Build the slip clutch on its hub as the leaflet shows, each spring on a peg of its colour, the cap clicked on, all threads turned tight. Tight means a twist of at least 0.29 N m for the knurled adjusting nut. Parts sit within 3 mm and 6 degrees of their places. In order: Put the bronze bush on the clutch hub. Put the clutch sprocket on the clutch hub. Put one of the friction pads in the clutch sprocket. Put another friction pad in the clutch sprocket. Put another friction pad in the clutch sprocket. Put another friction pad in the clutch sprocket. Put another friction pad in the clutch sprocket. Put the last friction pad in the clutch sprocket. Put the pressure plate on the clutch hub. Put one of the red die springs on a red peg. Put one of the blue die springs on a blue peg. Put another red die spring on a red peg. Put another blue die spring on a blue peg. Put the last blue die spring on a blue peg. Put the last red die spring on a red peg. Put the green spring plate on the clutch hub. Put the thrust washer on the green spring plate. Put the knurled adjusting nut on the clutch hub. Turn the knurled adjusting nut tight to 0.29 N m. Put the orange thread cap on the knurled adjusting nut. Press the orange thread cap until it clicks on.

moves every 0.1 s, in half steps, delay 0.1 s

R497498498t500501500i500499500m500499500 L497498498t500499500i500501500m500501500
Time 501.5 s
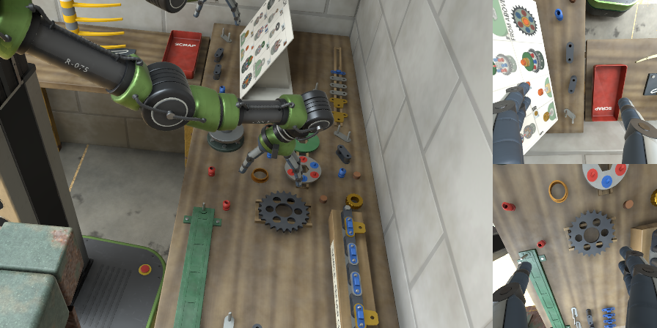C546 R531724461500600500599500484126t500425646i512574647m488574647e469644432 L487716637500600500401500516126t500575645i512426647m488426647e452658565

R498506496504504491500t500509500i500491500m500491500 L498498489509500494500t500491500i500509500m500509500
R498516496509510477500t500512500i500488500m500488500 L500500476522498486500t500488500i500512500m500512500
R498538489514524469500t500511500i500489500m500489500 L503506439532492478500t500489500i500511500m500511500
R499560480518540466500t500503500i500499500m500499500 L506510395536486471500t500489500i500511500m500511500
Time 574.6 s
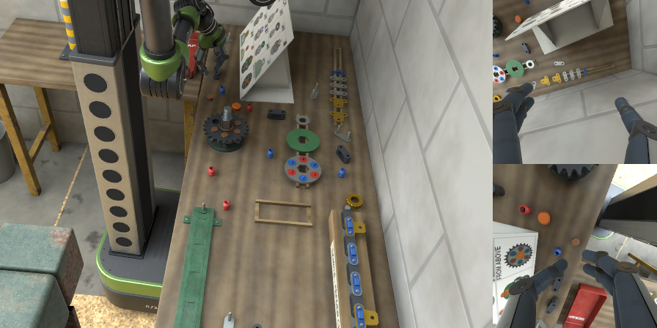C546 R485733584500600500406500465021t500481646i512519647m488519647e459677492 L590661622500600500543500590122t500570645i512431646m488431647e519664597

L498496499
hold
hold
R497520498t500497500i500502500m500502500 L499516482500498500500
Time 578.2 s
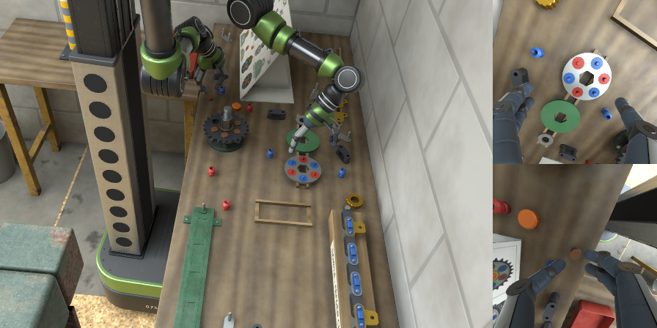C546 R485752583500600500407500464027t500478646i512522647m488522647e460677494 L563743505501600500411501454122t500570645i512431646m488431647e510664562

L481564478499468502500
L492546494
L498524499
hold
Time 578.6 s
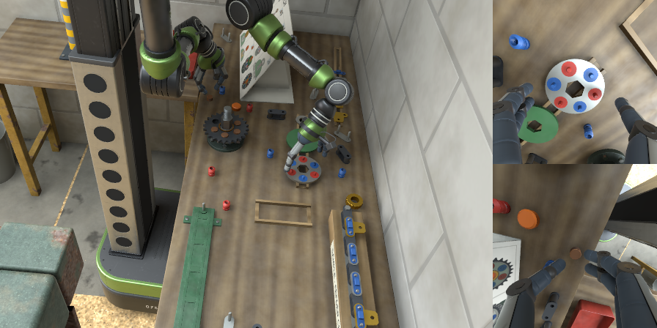C546 R485752583500600500407500464027t500478646i512522647m488522647e460677494 L561751502500600500419500442122t500570645i512431646m488431647e511663560

hold
hold
hold
hold
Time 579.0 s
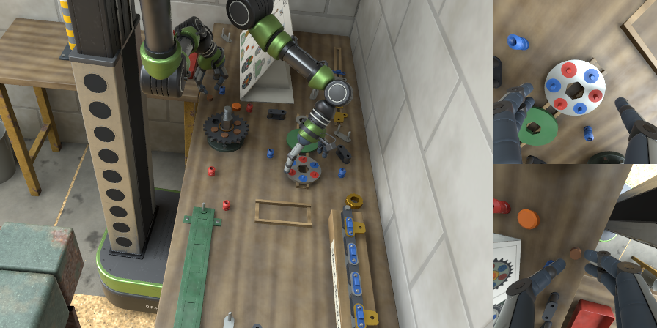C546 R485752583500600500407500464027t500478646i512522647m488522647e460677494 L561752502500600500419500442122t500570645i512431646m488431647e511663560

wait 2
R499500502 L500500500
hold
L500500503
R499500502
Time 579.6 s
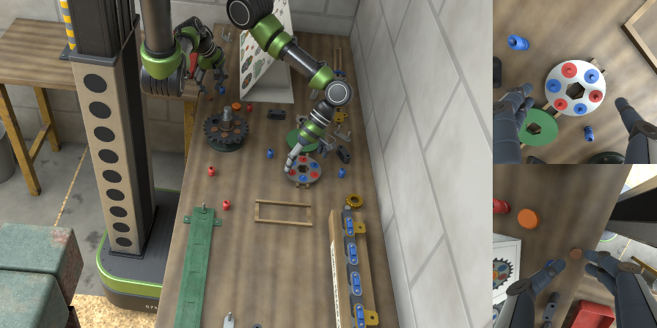C546 R485752583500600500407500464027t500478646i512522647m488522647e460677494 L561752502500600500419500442122t500570645i512431646m488431647e511663560

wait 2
L498498499
R497502500
R498518499500502500500
R498534499
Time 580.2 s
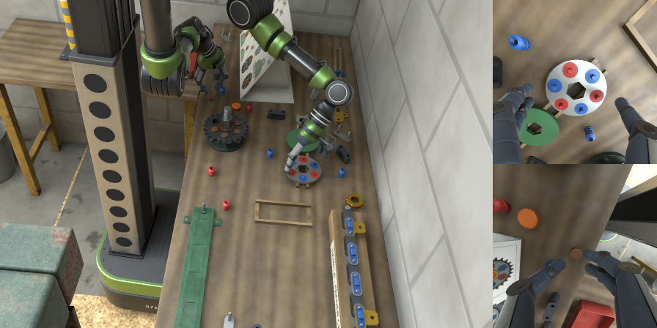C546 R485753584500600500407500464027t500478646i512522647m488522647e460677494 L561752502500600500419500442122t500570645i512431646m488431647e511663560

R498546499
R499546502
R497534500
hold
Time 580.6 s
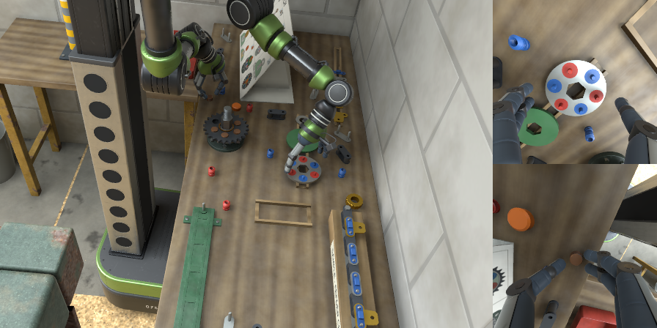C546 R485760584500600500406500465027t500478646i512522647m488522647e460676497 L561752502500600500419500442122t500570645i512431646m488431647e511663560

hold
hold
hold
Rt500506500i500494500m500494500
hold
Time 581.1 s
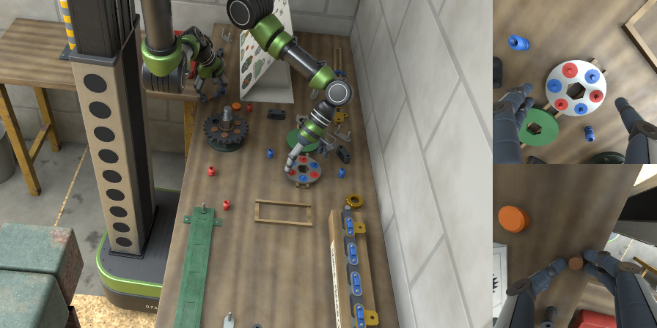C546 R485761583500600500406500465027t500478646i512522647m488522647e460676497 L561752502500600500419500442122t500570645i512431646m488431647e511663560

Rt500506500i500494500m500494500
Rt500506500i500494500m500494500
Rt500501500i500494500m500498500
Rt500502499i500498499m500497499
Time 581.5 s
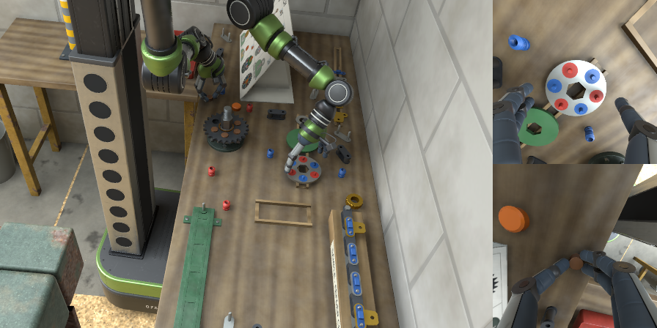C546 R485761583500600500406500465015t500484646i512515647m488516648e460676497 L561752502500600500419500442122t500570645i512431646m488431647e511663560

Rt500506498i500497498m500495498
Rt500510496i500495497m500493497
R498486499
R500466497i500494498
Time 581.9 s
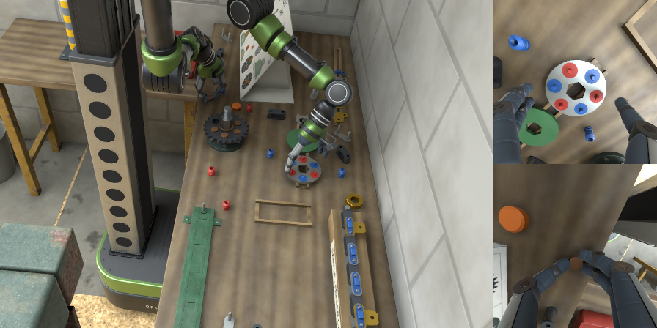C546 R485761583500600500406500465013t500485646i512514647m488515647e460676497 L561752502500600500419500442122t500570645i512431646m488431647e511663560

R504444475501494498500i500493498m500492497
R509432442501486498500
R513430402500476500500
R518434376500470500500t500509497
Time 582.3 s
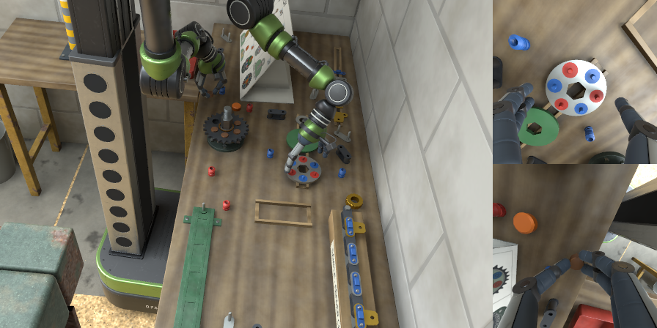C546 R486753579500600500408500461013t500485645i512514647m488515647e459677485 L561752502500600500419500442122t500570645i512431646m488431647e511663560

R522440361500466500500
R521444356500464500500
R520454360498466499500
R519468369500468497500
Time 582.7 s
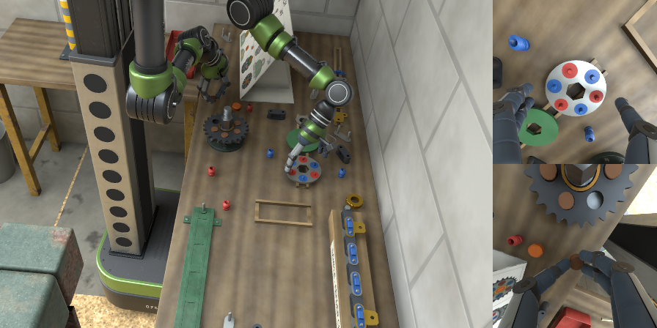C546 R490743556499600501417500444012t500485645i512514647m488515647e453675461 L561752502500600500419500442122t500570645i512431646m488431647e511663560

R516494396500474497500
R509524434
R504536471500492500500
hold
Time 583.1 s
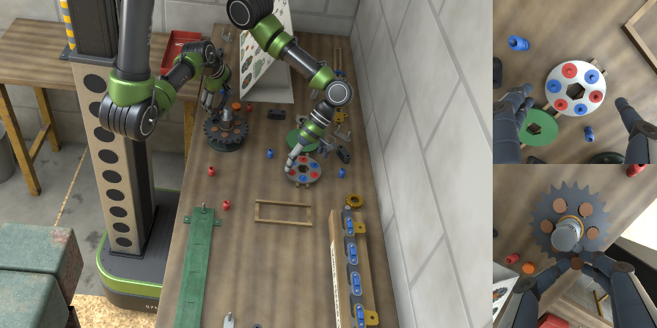C546 R492742540500600501425501434012t500485645i512514647m488515647e445672451 L561752502500600500419500442122t500570645i512431646m488431647e511663560

hold
R499504502
hold
hold
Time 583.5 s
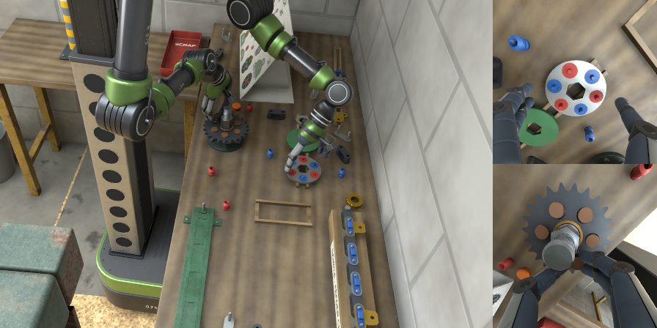C546 R493745540500600501426500433012t500485645i512514647m488515647e445672451 L561752502500600500419500442122t500570645i512431646m488431647e511663560

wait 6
R498498503
hold
hold
hold
R498504503 L496518502
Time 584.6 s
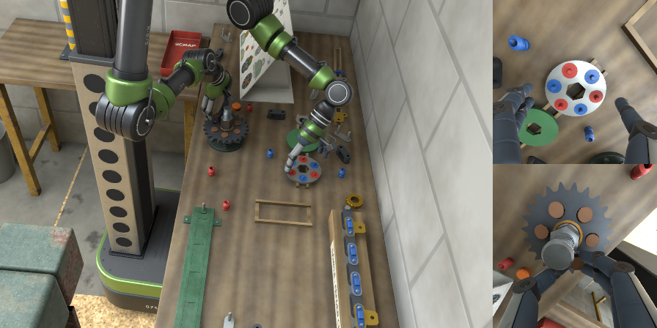C546 R493745540500600501426500433012t500485645i512514647m488515647e445672451 L561752502500600500419500442122t500570645i512431646m488431647e511663560

R498508503497500500500 L493534502
R498516503 L493548502
R498518503 L494546501
R496516502 L497532500
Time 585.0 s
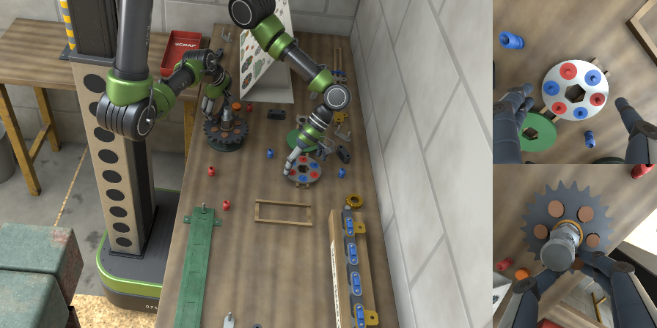C546 R492747540500600500426500433012t500485645i512514647m488515647e446672452 L560757502500600500419500442122t500570645i512431646m488431647e514660558

hold
hold
hold
R499500502 L499498502
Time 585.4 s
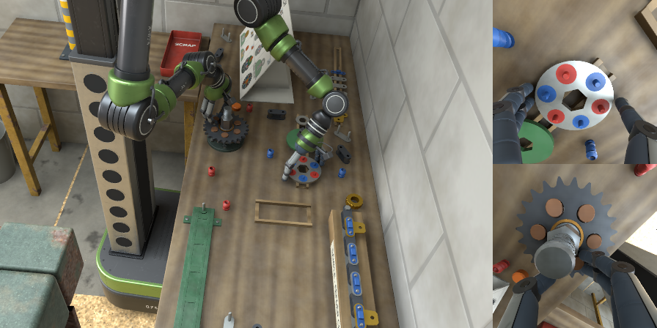C546 R492748540500600499426500433012t500485645i512514647m488515647e446672452 L560761502500600500419500442122t500570645i512431646m488431647e516659556

hold
hold
Rt500504499i500496499m500496499 Lt500491500i500509500m500509500
Rt500499500i500499500m500499500 Lt500488500i500512500m500512500
Rt500498500i500502500m500501500 Lt500496501i500503501m500503501
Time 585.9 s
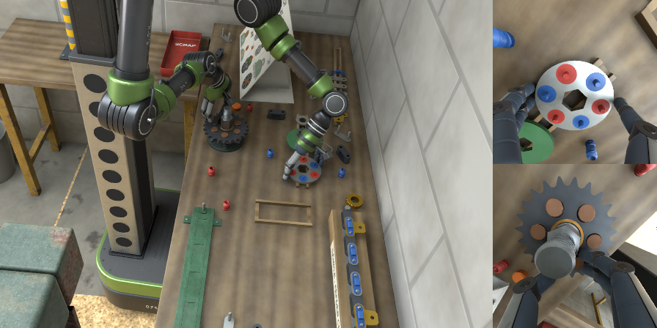C546 R492748540500600499426499433014t500484646i512515647m488516647e446672452 L560761502500600500419500442108t500563646i512438647m488438647e516658556

Rt500497500i500503500m500503500 Lt500487502i500509502m500509502
Rt500497500i500504500m500504500 Lt500475502i500519502m500518502
Lt500468501i500525502m500525502
Rt500498500 Lt500470500
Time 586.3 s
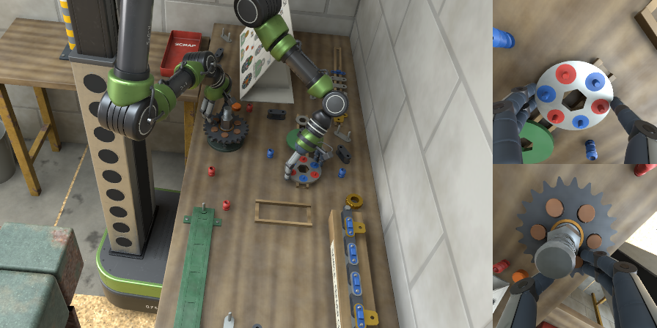C546 R492748540500600499426500433020t500482645i512518647m488519647e446672452 L560761502500600500419500442104t500560646i512439647m488439647e516658556

Ri500502500m500502500 Lt500469500i500526501m500526501
R497486500
R497462500m500502500
R499426502m500499500 L499488502
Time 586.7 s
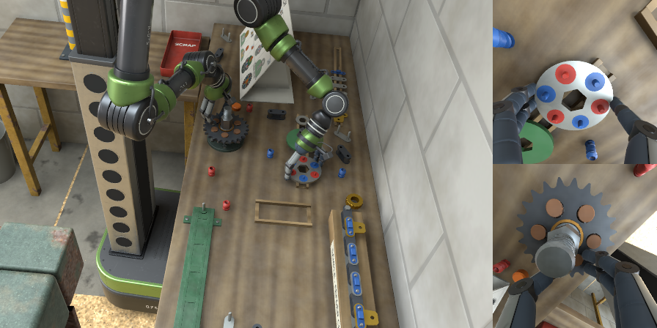C546 R492746540500600499426499433022t500480645i512520647m488521647e446672452 L560761502500600500419500442104t500560646i512439647m488439647e516659556

R499390502i500499500 L499470502
R499370492500508500500 L492446504500496500500
R498364473500522500500 L483424510500490500500
R495400444500544500500 L458416523500478500500
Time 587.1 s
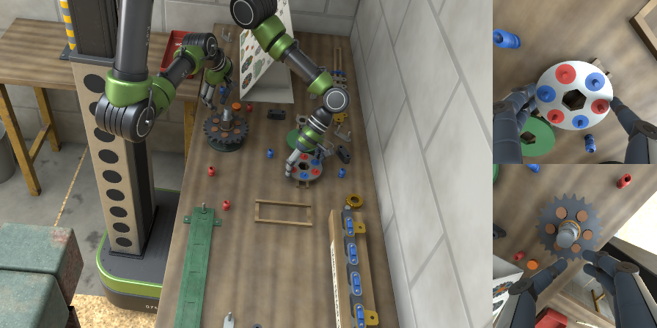C546 R493728539500600500423500436021t500480645i512519647m488519647e445671449 L560754502500600500420500440104t500560646i512439647m488439647e510663560

R494460415500568500500 L425414539500464500500
R495518394498586499500 L396418554500450500500
R498554380498598499500 L379418564500440500500
R498570373498602499500 L370420570500434500500
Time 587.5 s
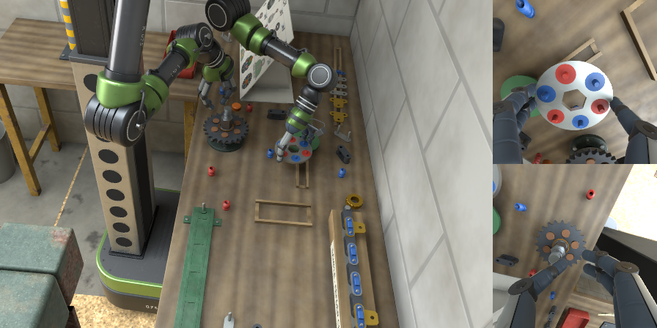C546 R492725523499600500404499473021t500480645i512519647m488519647e440667440 L546742510500600501436500423104t500560646i512439647m488439647e489675576

R499576372498604499500 L367420573500430500500
R498580376498600499500 L365420573500430500500
R498586386498594499500 L365420573498430499500
R497588408498576499500 L367424570498432499500
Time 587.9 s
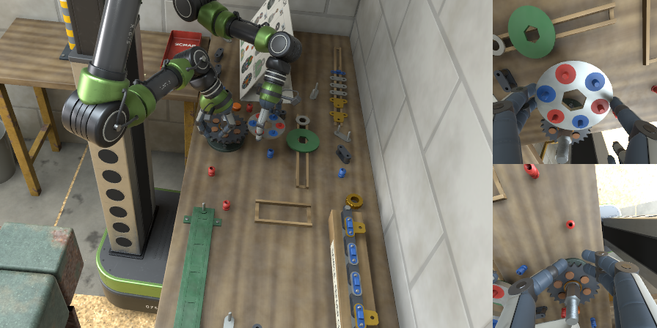C546 R492738503499600501404499529021t500480645i512519647m488519647e431662437 L524730521500600501471501404104t500560646i512439647m488439647e465677595

R497582440498548499500 L374428568498436499500
R497564470498524499500 L389450561499442502500
R499540492 L410486550499452502500
L436520535499466502500
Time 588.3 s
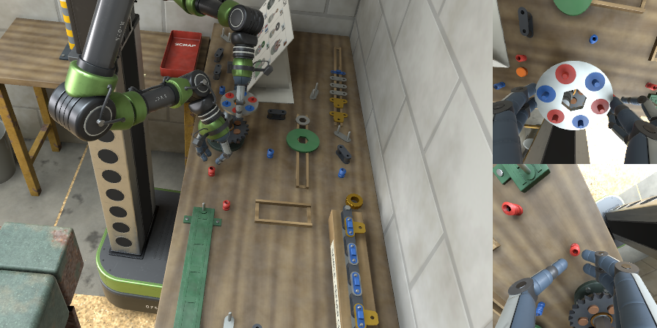C546 R492749495500600500413500549021t500480645i512519647m488519647e427663441 L505722532500600500504500400104t500560646i512439647m488439647e450672615

L463540519500480500500
L483538510
L495526504
hold
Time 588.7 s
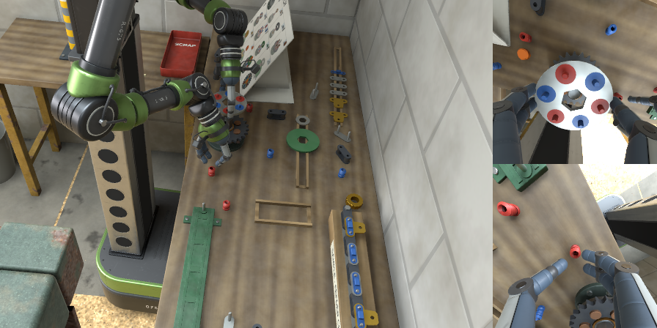C546 R492750495500600500413500549021t500480645i512519647m488519647e427663441 L501728534500600500513500401104t500560646i512439647m488439647e448669622

hold
hold
hold
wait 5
R500518497t500499500i500501500m500501500 L498508499
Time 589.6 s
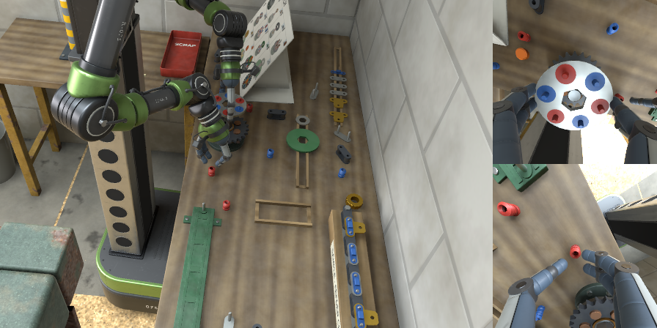C546 R492750495500600500413500549021t500480645i512519647m488519647e427663441 L501728534500600500513500401104t500560646i512439647m488439647e448669621

R498534496 L498522499
R500546497t500499500 L498540499497502500500
R498544499 L499548502
R500532500 L499548502
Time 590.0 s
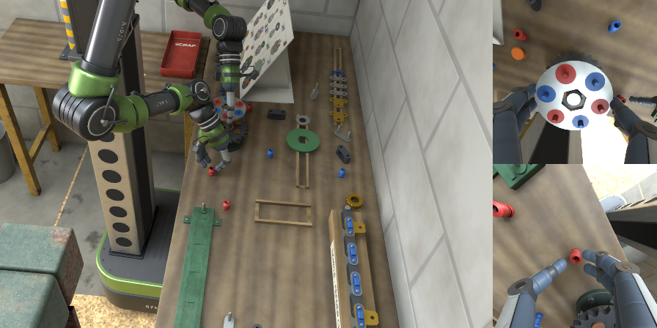C546 R492756495500600500413500549023t500479645i512520647m488520647e428664442 L501734534500600500512500401104t500560646i512439647m488439647e448670621

L499540502500500500500
L500528500
L500518500
L500510500
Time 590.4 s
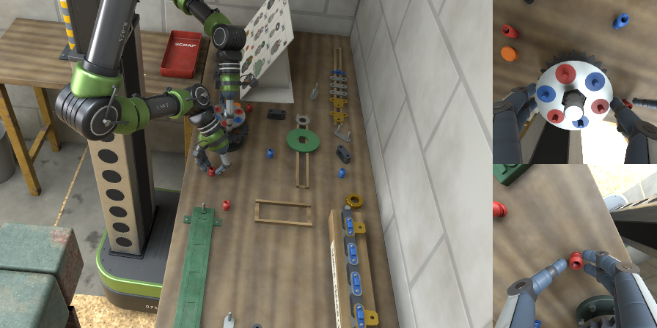C546 R492758495500600500413500549023t500479646i512520647m488520647e428664443 L501740534500600500512500401104t500560646i512439647m488439647e449670621

hold
hold
hold
L499514502
L499530502
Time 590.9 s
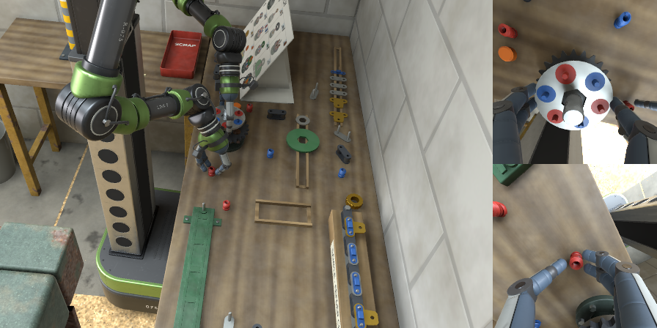C546 R492758495500600500413500549023t500479646i512520647m488520647e428664443 L501741534500600500512500401104t500560646i512439647m488439647e449670620

L499540502501500498500
L499536502
L499524502
hold
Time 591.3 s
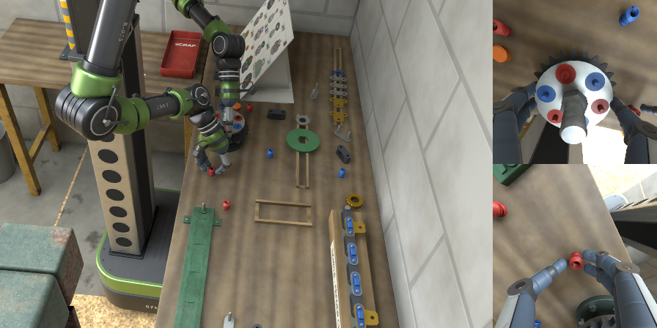C546 R492758495500600500413500549023t500479646i512520647m488520647e428664443 L501747534500600500512500401104t500560646i512439647m488439647e450671620

hold
hold
hold
Rt500505500i500494500m500494500 L500500500t500485501i500513501m500513501
Lt500499500i500500501m500500501
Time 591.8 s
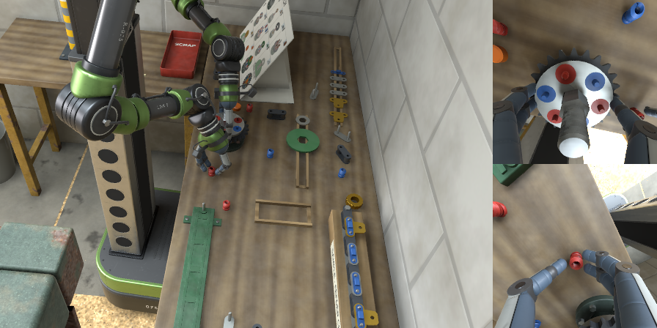C546 R492758495500600500413500549021t500480646i512519647m488519647e428664443 L501748534501600500512500401104t500560646i512439647m488439647e450671619

Rt500505500i500494500m500494500 Lt500501500i500499500m500499500
Rt500505500i500494500m500494500 Lt500502500i500497500m500497500
Rt500501500i500494500m500499500 Lt500503500i500498500m500498500
Ri500498499m500498499
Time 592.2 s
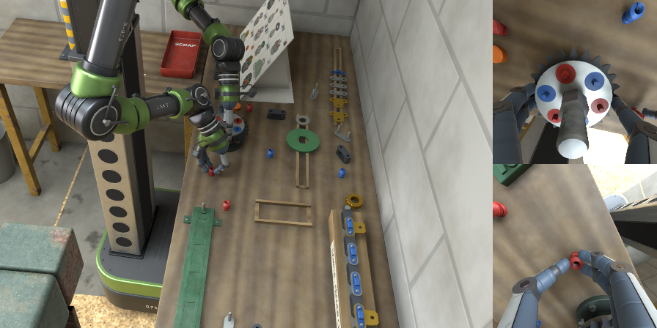C546 R492758495500600500413500549012t500484646i512512648m488514648e428664443 L501748534501600500512500401111t500563646i512435647m488436647e450671619

Rt500505498i500497498m500496498 Lt500502500
Rt500509497i500496498m500493498 Lt500502500
R500500500t500508497m500494498 L500486500t500502500
L504462498t500502500
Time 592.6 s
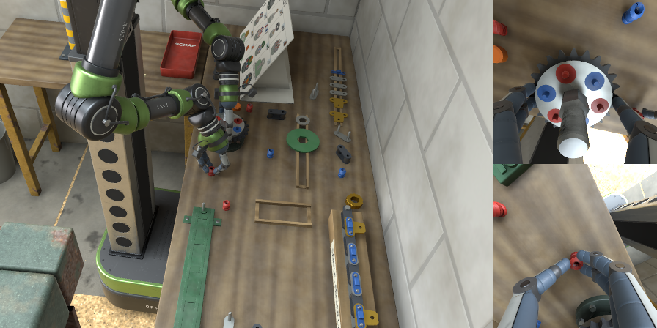C546 R492758495500600500413500549010t500485645i512511647m488514647e428664443 L501748534501600500512500401114t500566646i512435647m488435647e450671619

Rt500506498 L530448487500506500500m500499500
Rm500493497 L570452467500516500500
R499486502500498500500 L610470448499526502500
R502464504500496500500i500495498 L637490435499532502500
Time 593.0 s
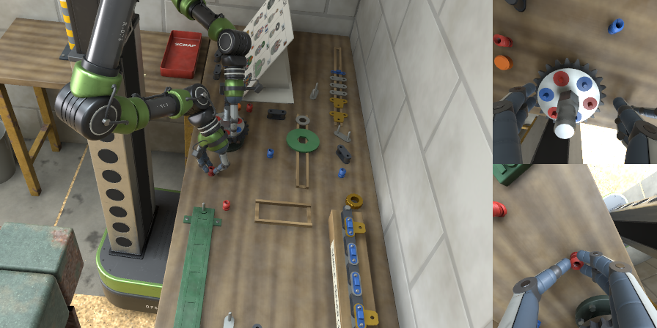C546 R492758495500600500413500549010t500486645i512511647m488514647e428664443 L509741530501600500506500400116t500567646i512435647m488434647e452673612

R509436522500486500500 L646506432499534502500
R516416552500470500500t500507497 L644520436500532500500i500499500
R525406586500452500500 L616536450500526500500
R530404613498438499500 L571550469
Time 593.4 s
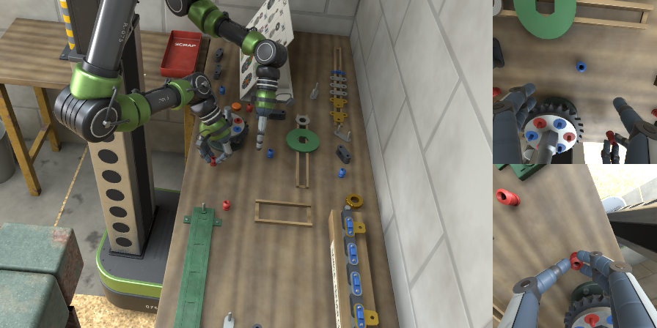C546 R494746501500600500407500537009t500486645i512511647m488514647e430664441 L532744519500600500488500401116t500567646i512434647m488434647e468678592

R533412623498430499500 L531548488500508500500
R532426624498430499500t500508497i500494498m500492497 L508532499
R524458604500442500500
R517500568501462498500
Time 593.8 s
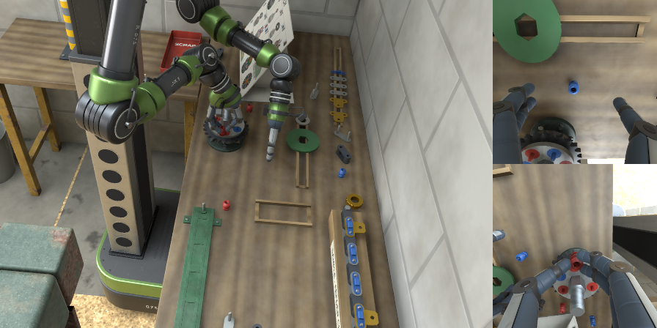C546 R499734520500600499400500500009t500486645i512511647m488514647e439669446 L536750518499600500484500401116t500567646i512433647m488434647e473678588

R509526532
R503526510
R499514502502498501500
L497500500
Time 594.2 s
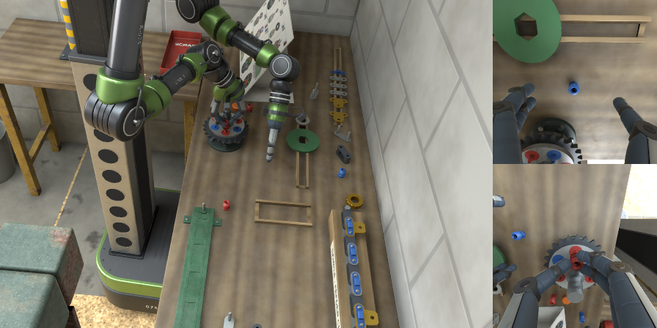C546 R501738524501600500400501492009t500486645i512511647m488514647e440670449 L536750518499600500484500401116t500567646i512433647m488434647e473678588

hold
hold
hold
hold
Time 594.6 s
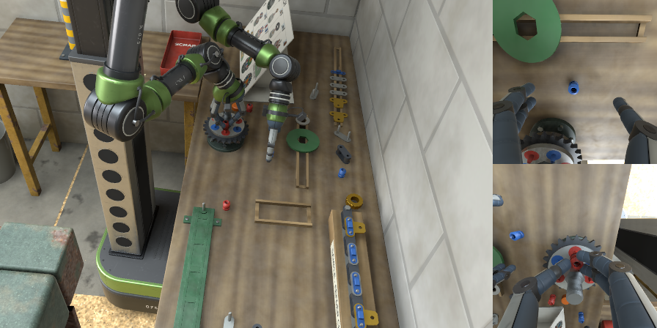C546 R500738524500600500400500492009t500486645i512511647m488514647e440670449 L536750518499600500484500401116t500567646i512433647m488434647e473678588

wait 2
R500504500 L500516500500500497500t500492500i500508500m500507500
R501510498 L502534501t500488500i500511500m500511500
R501518498 L502546501t500489500i500511500m500510500
R500522500 L499546502t500489500i500511500m500510500
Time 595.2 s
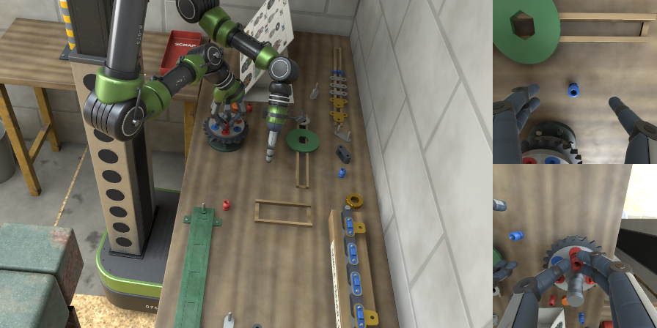C546 R501739524500600500400500492009t500486645i512511647m488514647e440670449 L536753518500600500484500401099t500558646i512442647m488442647e473678588

L499532502t500489500i500511500m500511500
R499508502 Lt500489500i500511500m500510500
Lt500489500i500511500m500511500
Lt500489500i500511500m500511500
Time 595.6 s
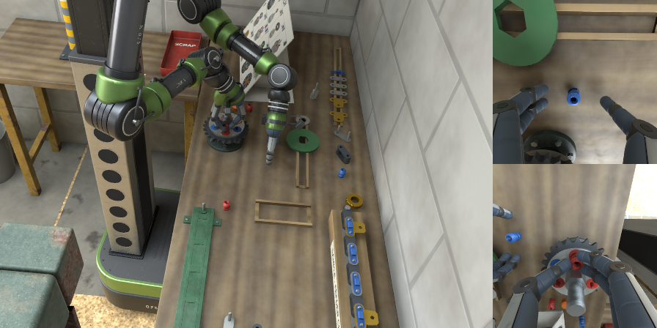C546 R501741524500600500400500492009t500486645i512511647m488514647e440670450 L536758518501600500484500401071t500544646i512456647m488455647e474677587

Lt500488500i500512500m500511500
Lt500488500i500512500m500512500
Lt500488500i500512500m500512500
Lt500488500i500513500m500513500
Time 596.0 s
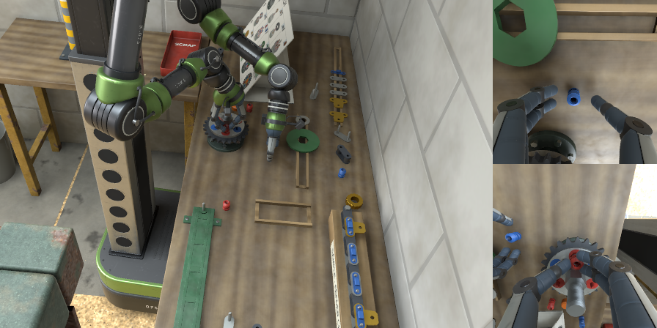C546 R501741524500600500400500492009t500486645i512511647m488514647e440670450 L536758518501600500484500401043t500529646i512470647m488469647e474677587

Lt500494499i500506499m500511499
Lt500495499i500506499m500506499
Rt500506497i500495498 Li500502499m500502499
Rt500503499i500498499m500497499 Lt500499500i500501500m500502500
Rt500499500i500501500m500501500 Lt500496500i500504500m500504500
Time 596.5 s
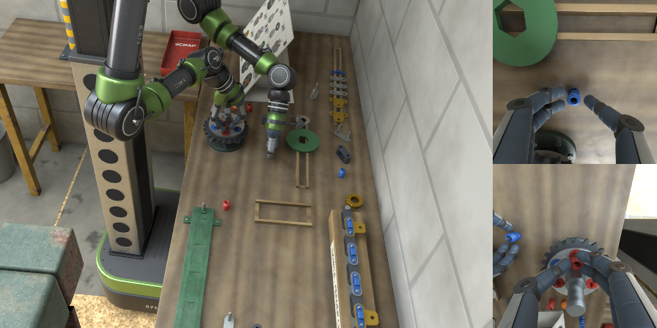C546 R501741524500600500400500492009t500486645i512511647m488514647e440670450 L536758518501600500484500401026t500521645i512478646m488478646e474677587

Rt500498500i500502500m500502500
Rt500497500i500503500m500503500 Lt500496500i500504500m500505500
Lt500496500i500504500m500504500
Ri500502500 Lt500496500i500504500m500504500
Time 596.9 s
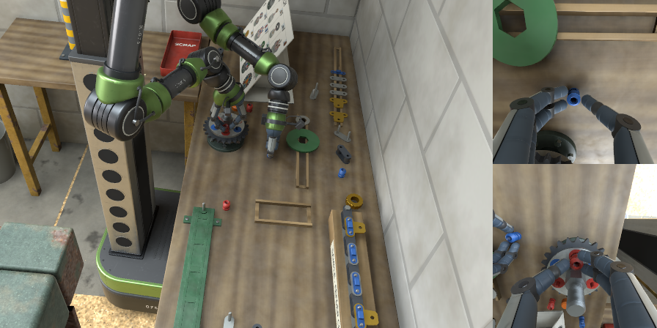C546 R501741524500600500400500492015t500483645i512514647m488516647e440670450 L536758518501600500484500401018t500518645i512482646m488483646e474677587

Ri500503500 Lt500496500i500504500m500505500
Lt500501500i500504500m500500501
Li500504500m500499500
Lt500499500i500499500m500502499
